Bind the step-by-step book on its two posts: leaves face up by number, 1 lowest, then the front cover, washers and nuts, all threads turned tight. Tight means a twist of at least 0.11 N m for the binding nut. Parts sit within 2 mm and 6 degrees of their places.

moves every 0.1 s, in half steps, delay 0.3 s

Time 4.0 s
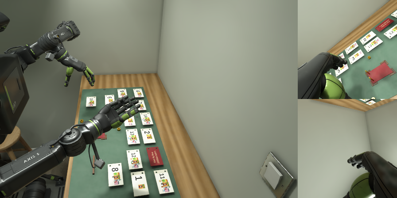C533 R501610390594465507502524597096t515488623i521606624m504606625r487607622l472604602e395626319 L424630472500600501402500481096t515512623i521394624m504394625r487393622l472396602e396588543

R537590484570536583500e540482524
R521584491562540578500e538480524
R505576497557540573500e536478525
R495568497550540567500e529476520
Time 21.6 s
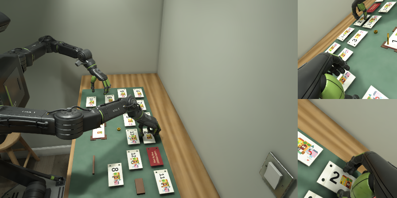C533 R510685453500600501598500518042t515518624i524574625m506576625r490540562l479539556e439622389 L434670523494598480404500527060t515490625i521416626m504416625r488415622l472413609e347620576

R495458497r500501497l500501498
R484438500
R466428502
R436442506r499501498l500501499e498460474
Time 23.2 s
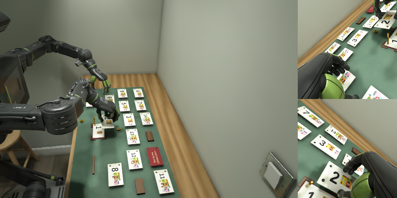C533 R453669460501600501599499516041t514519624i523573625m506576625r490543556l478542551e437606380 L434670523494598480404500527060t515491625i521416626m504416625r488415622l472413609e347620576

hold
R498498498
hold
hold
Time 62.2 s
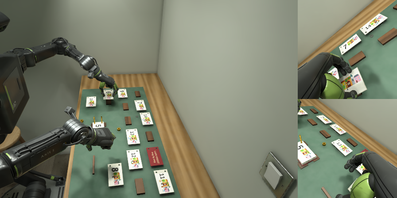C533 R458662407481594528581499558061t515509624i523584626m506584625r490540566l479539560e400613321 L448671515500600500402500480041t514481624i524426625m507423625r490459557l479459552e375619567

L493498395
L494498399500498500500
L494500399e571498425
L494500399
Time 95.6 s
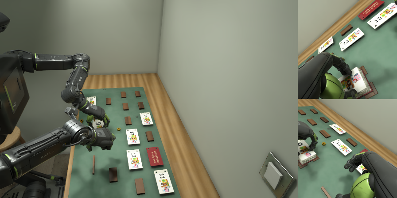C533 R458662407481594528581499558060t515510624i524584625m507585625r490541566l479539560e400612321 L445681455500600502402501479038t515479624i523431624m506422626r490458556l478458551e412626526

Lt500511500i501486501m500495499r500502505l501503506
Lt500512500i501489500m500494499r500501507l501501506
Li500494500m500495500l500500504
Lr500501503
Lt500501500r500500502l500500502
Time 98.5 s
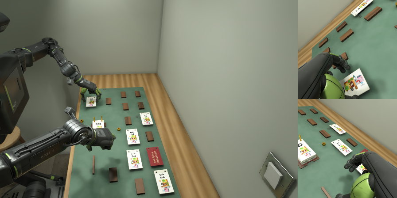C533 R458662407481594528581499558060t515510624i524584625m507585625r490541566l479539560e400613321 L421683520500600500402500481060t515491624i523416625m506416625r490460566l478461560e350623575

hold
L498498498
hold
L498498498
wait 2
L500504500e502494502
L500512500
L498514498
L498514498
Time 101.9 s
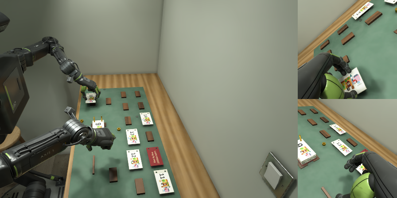C533 R458662407481594528581499558060t515510624i524584625m507585625r490541566l479539560e400612321 L422675517500600500402500481041t514481624i523426625m506423625r490459558l479459552e355620575

L534496406
L531500407500498500500
L531498407e598498427
L533498407
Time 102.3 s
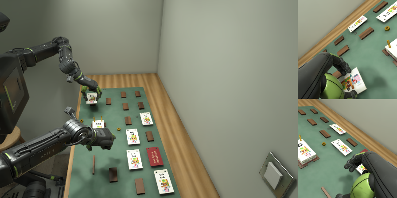C533 R458662407481594528581499558060t515510624i524584625m507585625r490541566l479539560e400612321 L429670499500600501402500480041t514481624i523426625m506423625r490458556l478458551e381618564

L533498407
L533498407498498498500
L530498413e556500418
L527498420
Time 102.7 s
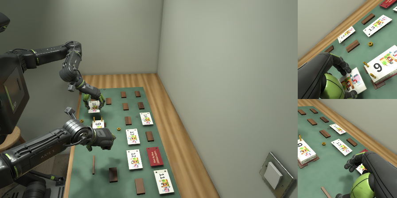C533 R458662407481594528581499558060t515510624i524584625m507585625r490541566l479539560e399613321 L437671479500600501402500479041t514481624i523426625m506423625r490458556l478458551e401619546

L521502436
L513508458
L506508482
L501504496
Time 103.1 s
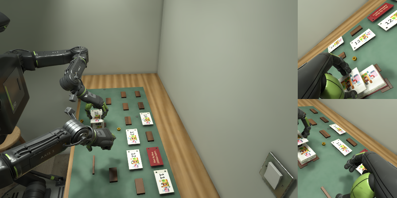C533 R458662407481594528581499558060t515510624i524584625m507585625r490541566l479539560e400612321 L444671459500600500402500478041t514481624i523426625m506423625r490458556l478458551e411619529

hold
hold
hold
hold
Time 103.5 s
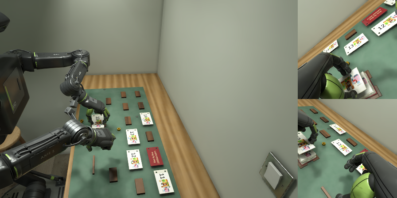C533 R458662407481594528581499558060t515510624i524584625m507585625r490541566l479539560e400612321 L446672455500600500402500478041t514481624i523426625m506423625r490458556l478458551e412621526

hold
L497496503500498500500
L497496505
hold
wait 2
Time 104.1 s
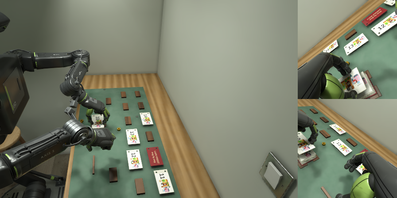C533 R458662407481594528581499558060t515510624i524584625m507585625r490541566l479539560e400612321 L446672455500600500403500477041t514481624i523426625m506423625r490458556l478458551e412620526

L498500498502502500500
L495502497504504499500
L496502499
L498502500
L498504502
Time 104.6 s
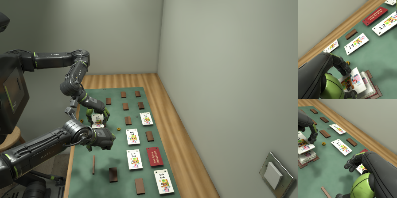C533 R458662407481594528581499558060t515510624i524584625m507585625r490541566l479539560e400612321 L446672455500600501402501478041t514481624i523426625m506423625r490458556l478458551e412620526

L498504502
L498502502
hold
hold
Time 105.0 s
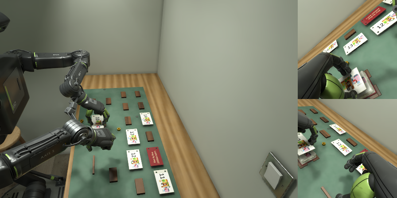C533 R458662407481594528581499558060t515510624i524584625m507585625r490541566l479539560e400612321 L445674455501600502402501479041t514481624i523426625m506423625r490458556l478458551e412621526

L496512501
L496524501
L498530500
L498526500
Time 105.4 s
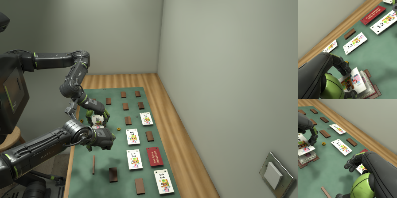C533 R458662407481594528581499558060t515510624i524584625m507585625r490541566l479539560e400612321 L446674455501600502402501479041t514481624i523426625m506423625r490458556l478458551e412622526

L498516500
Le502496498
hold
L497496503
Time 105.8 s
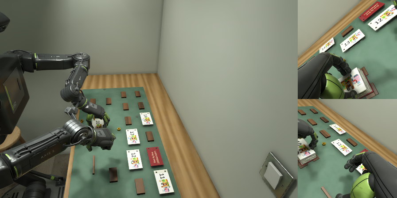C533 R458662407481594528581499558060t515510624i524584625m507585625r490541566l479539560e400612321 L445680455501600502402501479041t514481624i523426625m506423625r490458556l478458551e412625525

R500498500 Lr499499499
R516502497498502498500 Lt502492499i500502500m500504499r500500502l501500501
R535506490493506497500 L498494502t501502500i500495500m500498500r500502506l501502505
R560512483491512496500 L498478502t501509500i501491500m500493500r500502505l501502506
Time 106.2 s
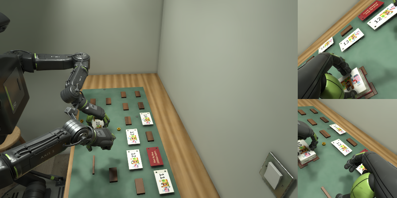C533 R458662407481594528581499558060t515510624i524584625m507585625r490541566l479539560e400613321 L445681455501600502402501479041t514481624i523426625m506423625r490457556l478458551e412624525

R579516478489516494500 L497460507500502500500t500511500i501491500m500493500r500502507l501502507
R589518474487518495500 L493452526498506500500
R594518473486518493500 L489452554494510501500t500503500i500498500r500501503
R596518472486518493500 L486468583492516502500r500500502l500500501e446480600
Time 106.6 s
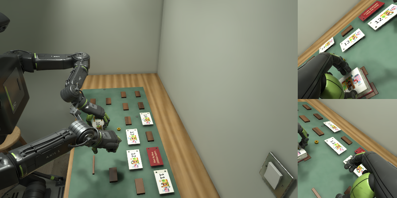C533 R471665403485596524586500551060t515510624i524584625m507585625r490541566l479539560e405612325 L445676456501600502402501479055t515487624i524418625m506417625r490459562l479460557e412622526

R592518473486518493500e546494543 L481490600490520500500
R594518471484520493500 L481498609490522500500
R594516473486520491500 L481498607490522500500
R596522471486520491500 L481498607490520502500
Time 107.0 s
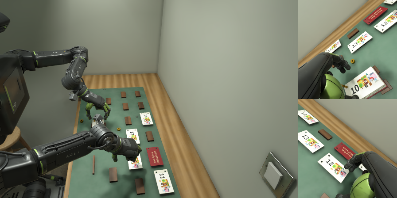C533 R490670397491598517591502541060t515510624i524584625m507585625r490541566l479539560e415612333 L443670469500600497401499489060t515491624i524416625m506416625r490460566l479461559e400618547

R592520471486518493500 L483498606490520502500
R583520475486516493500 L483498608490522500500
R566520481488514492500e536512562 L481498609490522500500
R542524487493510495500 L482498604492520500500e397492533
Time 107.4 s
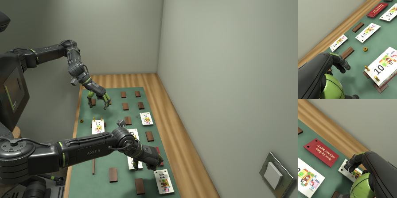C533 R512674390497600507596501527060t515510624i524584625m507585625r490541566l479539560e425614346 L439670492498599490400498505059t515491624i524416625m506416625r490460566l479461560e375620568

R519526494 L484498594492518500500
R505518497 L487496572494516501500
L492498547496512501500
L495498522
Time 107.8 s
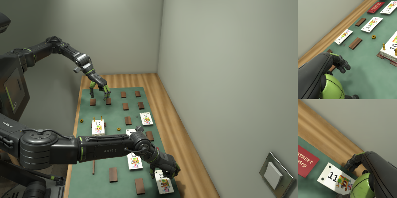C533 R524680386500600501598500518060t515510624i524584625m507585625r490541566l479539560e431617355 L436670514495598483402499521059t515491624i524416625m506416625r490460566l479461560e352619575

hold
hold
hold
hold
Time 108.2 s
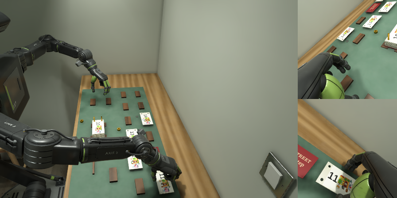C533 R525682386500600500598500518060t515510624i524584625m507585625r490541566l479539560e431617356 L434670523494598480404499527059t515491624i524416625m506416625r490460566l479461560e347619576

hold
L499498496
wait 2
L498500498
hold
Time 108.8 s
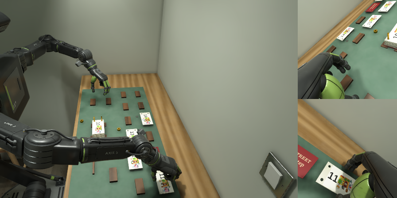C533 R525682386500600500598500518060t515510624i524584625m507585625r490541566l479539560e431617355 L434670523494598480404499527059t515491624i524416625m506416625r490460566l479461560e347619576

hold
R500504498
R500512498
R498514500
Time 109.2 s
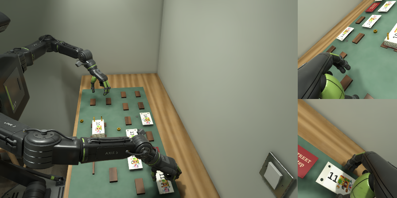C533 R525682386500600500598500518060t515510624i524584625m507585625r490541566l479539560e431617355 L434670523494598480404499527059t515491624i524416625m506416625r490460566l479461560e347619576

R498512500
hold
hold
hold
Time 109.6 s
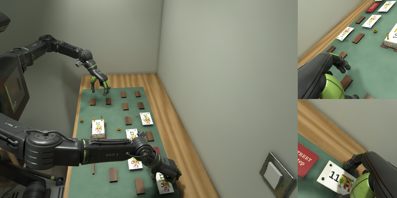C533 R525685386500600500598500518060t515510624i524584625m507585625r490541566l479539560e431619356 L434670523494598480404499527059t515491624i524416625m506416625r490460566l479461560e347619576

R498498498
Rt500506500i500494500m500494500
Rt500512500i500488500m500488500
Rt500512500i500488500m500488500
Rt500502500i500500499m500500499
Rt501507499i500498500m500496499r500500498l500500498
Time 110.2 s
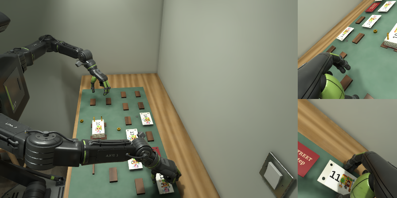C533 R525685386500600500598500518054t515513624i524581625m507581626r490541566l479539560e431619356 L434670523494598480404499527059t515491624i524416625m506416625r490460566l479461560e347619576

Rt501509498i500497499r500500497
Rt501510498m500494499l500500497
Rt501511498i499495499m499493498r500500497
Rt501512498r500500497l501501498
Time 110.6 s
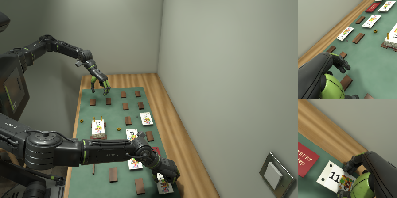C533 R525685386500600500598500518042t515519624i524575625m507576625r490541565l479539559e431619356 L434670523494598480404499527059t515491624i524416625m506416625r490460566l479461560e347619576

Rt501514498i499494499m499492498r500500497l501501498
R498496498
R498480498t502516497i500493499r500500497l500500498
R496460501
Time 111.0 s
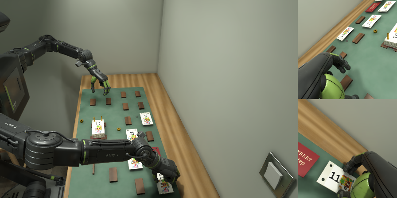C533 R525685386500600500598499518042t514519624i523574625m506576625r490540561l479540555e431619356 L434670523494598480404499527059t515491624i524416625m506416625r490460566l479461560e347619576

R488438511r500501497l500500498
R474428522
R453440539
R435464557r499501499l500501499
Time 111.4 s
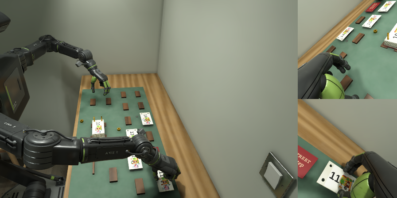C533 R523675388500600501598499518041t514519624i524574625m506576625r490541558l479540553e430615354 L434670523493598480404499527059t515491624i524416625m506416625r490460566l479461560e347619576

R426484566e486470483
R423494570500500500500e490474490
R421498571r500501499l500501499e495480497
R421498571e498484502
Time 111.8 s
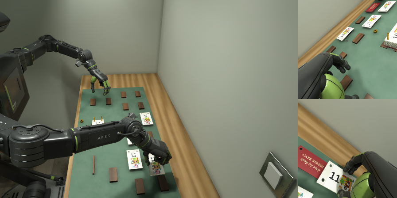C533 R512669398501600500598499518041t514519624i524574625m506576625r490542557l478541552e427607349 L434670523494598480404499527059t515491624i524416625m506416625r490460566l479461560e347619576

R421498571e502486508
R421500571e508490517
R421498571e511490524
R421498571e515492530
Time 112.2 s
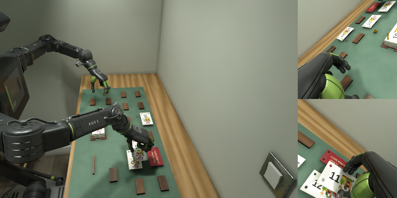C533 R495669414501600500598499518041t514519624i524574625m506576625r490543556l478542551e426603349 L434670523493598480404499527059t515491624i524416625m506416625r490460566l479461560e347619576

R423498568e516490535
R423498568e518488543
R423500568502500500500e520490551
R421500571
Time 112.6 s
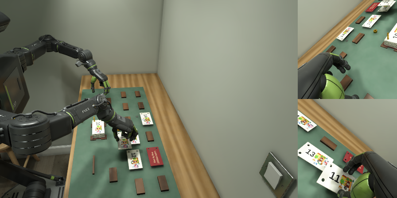C533 R478669430501600500598499518041t514519624i524574625m506576625r490543556l478542551e429601355 L434670523494598480404499527059t515491624i524416625m506416625r490460566l479461560e348619576

R421498571
R423498568
R426500564e515492577
R433500558
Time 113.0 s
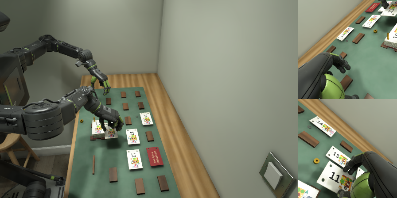C533 R461669446502600501598498518041t514519624i524574625m506576625r490543556l478542551e433599368 L434670523494598480404499527059t515491624i524416625m506416625r490460566l479461560e348619576

R452504541
R470510523
R488506509 L499496496
hold
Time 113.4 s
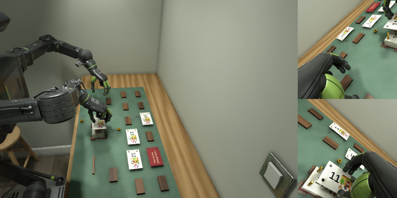C533 R447670459501600501598499518041t514519624i524574625m506576625r490543556l478542551e436599382 L434670523494598480404499527059t515491624i524416625m506416625r490460566l479461560e348619576

hold
hold
R498498498500502500500
hold
